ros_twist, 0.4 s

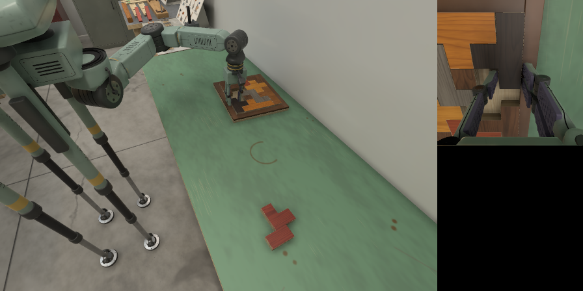R 719 4 41, 0 0 -100, -100 10 0, 39. Base. Camera 364 -682 598, 24 62 -75, 92 -39 -2

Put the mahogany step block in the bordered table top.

twist: {linear: {x: -0.002, y: -0.004, z: 0.035}, angular: {x: 0.00, y: 0.00, z: 0.00}}
gripper: {position: 0.050}
cmd_vel: {linear: {x: 0.000, y: 0.000}, angular: {z: 0.000}}
